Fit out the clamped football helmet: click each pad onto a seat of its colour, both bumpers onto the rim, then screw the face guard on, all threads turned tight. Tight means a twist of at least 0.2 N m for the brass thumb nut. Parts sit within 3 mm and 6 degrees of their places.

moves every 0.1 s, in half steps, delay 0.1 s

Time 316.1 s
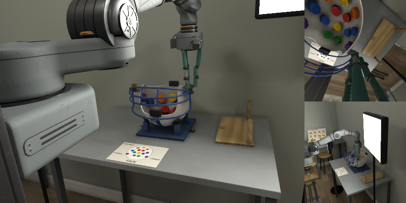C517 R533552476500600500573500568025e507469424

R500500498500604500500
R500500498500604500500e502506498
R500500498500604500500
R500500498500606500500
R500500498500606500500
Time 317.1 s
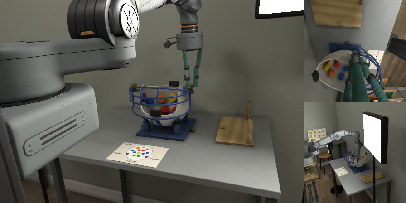C517 R533552476500600500532500405025e507471424

R498500498500606500500e502506500
R498500498500606500500
R500500498500604500500
R500500498500604500500
R500500500500604500500e501508496
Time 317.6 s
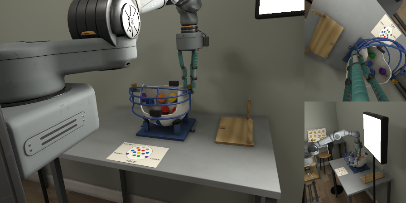C517 R533552475500600500437500422025e508471423

R500500500500606500500
R500500500500606500500
R500500500500604500500
R500500500500604500500e502510498
R500500500500598500500
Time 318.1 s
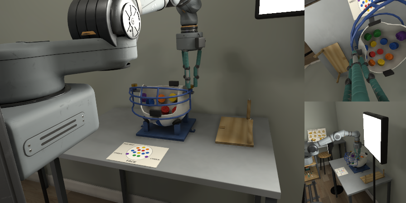C517 R533553475499600499401500510025e508473423

R500500500500560500500
R500500500500520500500
hold
hold
R500500500500496500510
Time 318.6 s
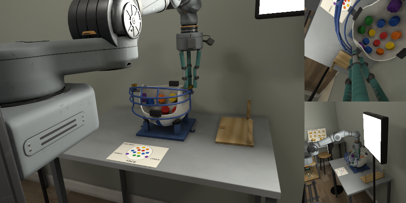C517 R533553475499600499416500554025e508474423

R500500500500486500508
R500500500500450500500
R500500500500414500500
R500500500500400500500
R500500500500396500500
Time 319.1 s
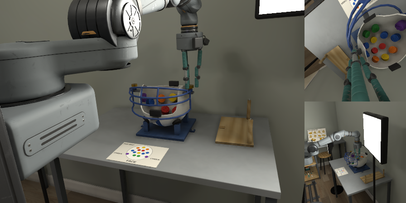C517 R533553475500600499401500511033e508473423

R500500500500394500500e499498496
R498500500500396500500
R500500500500396500500
R502500500500396500500
R500500500500396500500
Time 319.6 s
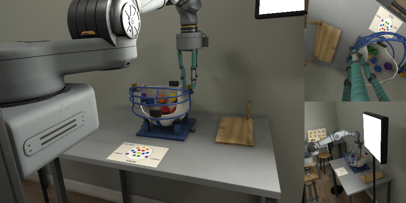C517 R533553475500600500437500423033e508471423

R498500500500396500500
R500500500500396500500
R502500500500394500500e503504505
R500500500500396500500
R500500500500396500500
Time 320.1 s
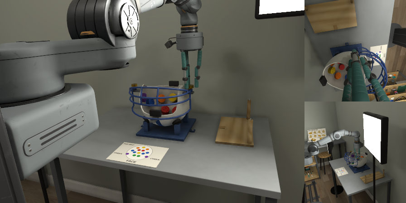C517 R533553475500600500531500405033e507470423

R500498500498396500500
R500500500498396500500
R500500500500396500500
R500500500500396500500e502504500
R500500498500396500500
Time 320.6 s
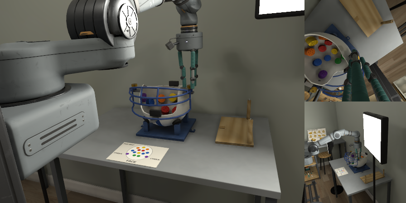C517 R533553476500600500594500465033e507469424

R500502500500396500500
R500500500500394500500
R498500500498396500500
R500500500498396500500
R500500500500396500500
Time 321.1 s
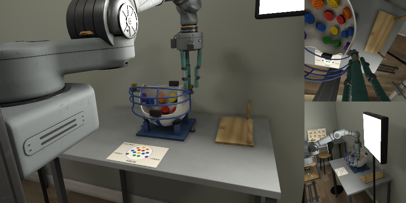C517 R533553475500600500574500567033e507469424

R500500500500396500500e502506498
R500500500500396500500
R500500500500396500500
R500500500500402500488
R500500500500442500500
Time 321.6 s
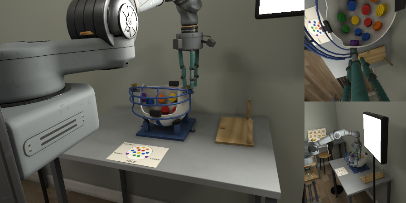C517 R533552475499600500484500599033e507469424

R500500500500492500500
R500500500500546500500
R500500500500586500500
R500500500500602500500
R500500500500604500495e502506500
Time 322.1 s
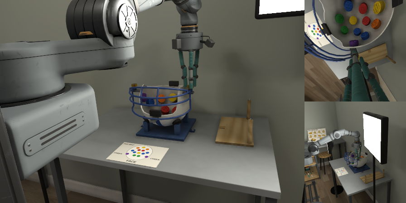C517 R533553475499600500512500599025e507469424

R500500500500604500500
R500500500500606500500
R502500500500604500500
R502500498500604500500
R502500498500604500500e503506496
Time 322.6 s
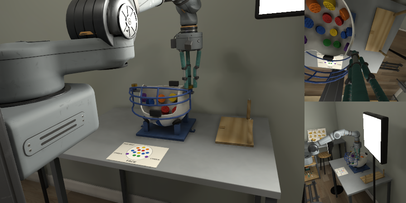C517 R533553476500600500585500553025e507469424

R500500498500604500500
R500500498500604500500
R500500498500604500500
R500500498500604500500
R500500498500604500500
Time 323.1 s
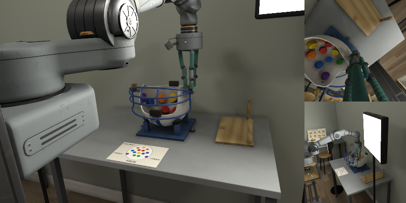C517 R533553476500600500586500449025e507470424

R500500498500604500500e502506498
R500500498500606500500
R501500496500606500500
R500500498500604500500
R500500498500604500500e502506498
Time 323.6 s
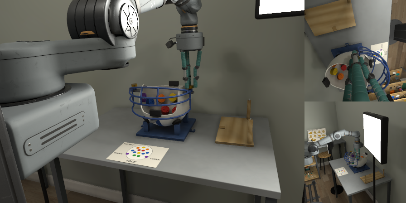C517 R533553476499600500504500400025e507471424

R500500498500604500500
R498500498500604500500
R498500498500604500500
R498500498500604500500e502508498
R498500498500602500490
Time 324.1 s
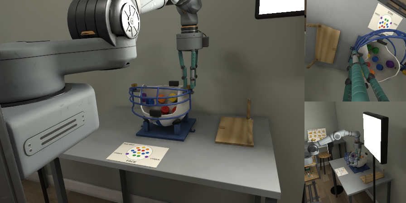C517 R533553476499600500418499442025e508471424

R498500498500590500500
R498500498500578500500
R498500498500572500500
R498500500500572500500
R498500500500572500500e500508498
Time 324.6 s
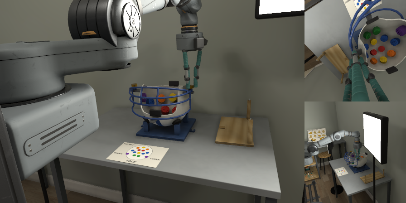C517 R533553475500600500402500518024e508473423

R500500500500566500500
R500500500500540500500
R500500500500514500500
hold
hold
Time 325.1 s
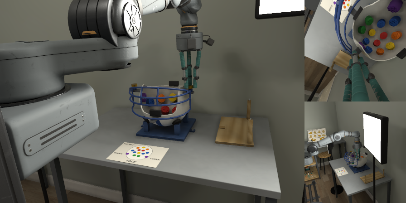C517 R533553475500600500416500554024e508474423

R500500500500496500510
R500500500500488500509
R500500500500456500500
R500500500500424500500
R498500500500410500500
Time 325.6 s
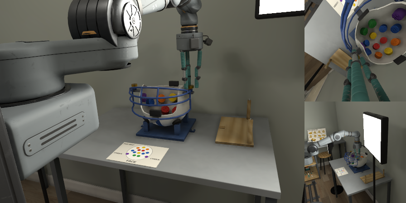C517 R534553475500600500406500533033e508473423

R498500500500406500500
R500500500500408500500e500500500
R502500500500408500500
R502500500500408500500
R500498500500414500487
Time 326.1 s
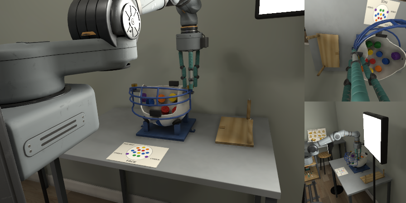C517 R533553475499600500415499448033e508472423

R500500500500450500500
R500500500500492500479
R500500500500524500500
R500500500500546500500
R500500500500554500500
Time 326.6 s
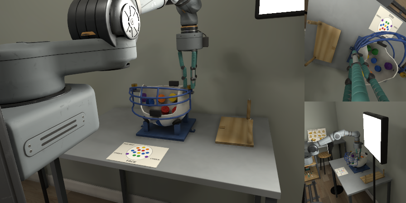C517 R533553475500600500426500433025e508471423

R500500500500550500500e502508498
R500500500500532500500
hold
hold
R500500500500534500500
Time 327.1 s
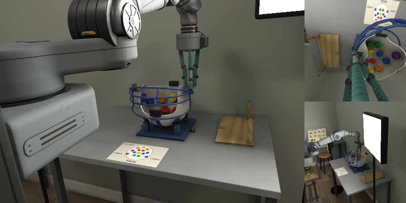C517 R533553475500600500410500457024e508472423

R500500500500560500500
R500500500500544500500
hold
hold
R500500498500504500510
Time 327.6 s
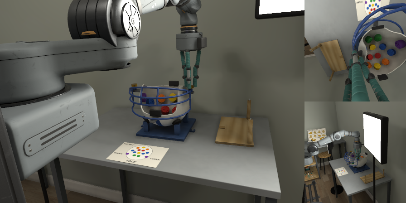C517 R533553476500600500401500483024e508472423

R500500498500502500509
hold
hold
R500498502
R500488502
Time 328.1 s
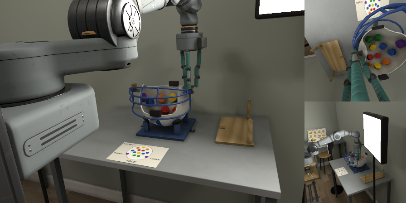C517 R533553475500600500401500484033e508472423

R500476500500500500540
R500468500500500500540
R500464500500500500540
R500456502500500500540
R500448500498500500540
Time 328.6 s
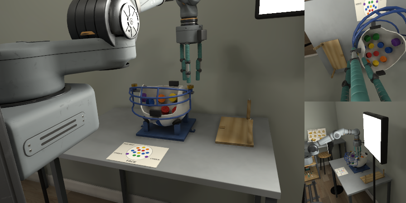C517 R533545475500600500401500485051e507469423

R498454500500500500540
R500466500500500500540
R500482498500500500537
hold
hold
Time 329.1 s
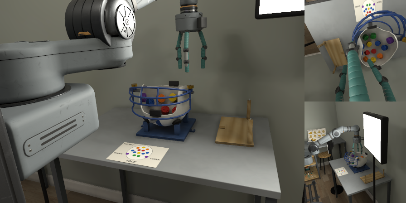C517 R533536475500600500401500484095e506465424

hold
hold
hold
hold
hold
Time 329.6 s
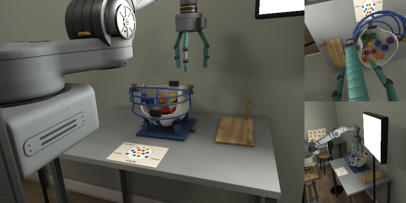C517 R533536475500600500401500484110e506465424

hold
hold
hold
hold
hold
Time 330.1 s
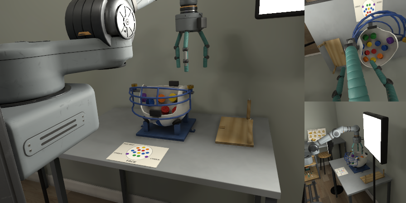C517 R533536475500600500401500484110e506465424

done
